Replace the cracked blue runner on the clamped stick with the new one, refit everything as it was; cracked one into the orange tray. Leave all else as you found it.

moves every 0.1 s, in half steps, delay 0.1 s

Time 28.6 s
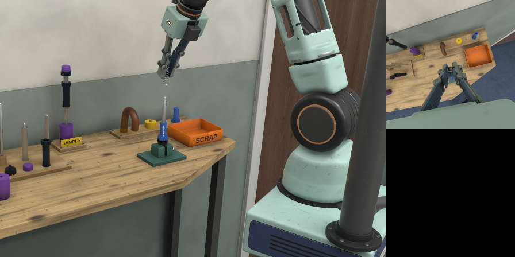C520 R491597630475591533579499561014e535502529

R495532602
R497540600
R498550595
R498558589
R496568582
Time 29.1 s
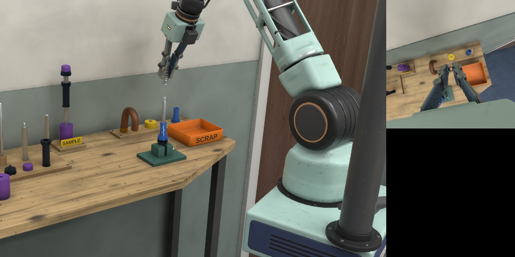C520 R490606657475591533579499561014e526519552

R497582571
R498582553
R499574533
R498556516
R499540506
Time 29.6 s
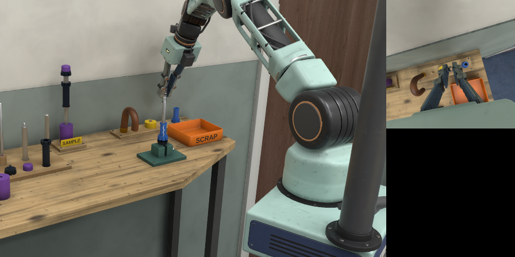C520 R490626674475591534579499561014e525538568

R498522500
R500512500
R502506500
hold
hold
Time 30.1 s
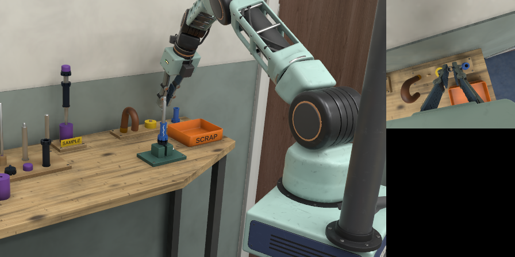C520 R490632675475591534579499561014e525541570

hold
R500514498
R500526498
R500530500
R500526500
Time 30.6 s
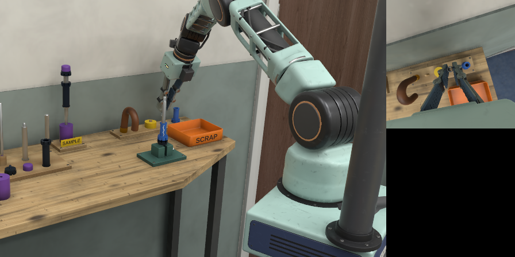C520 R490636675475591534579499561014e525542570

R500526500
R500524500
R502518500
R502512500
hold
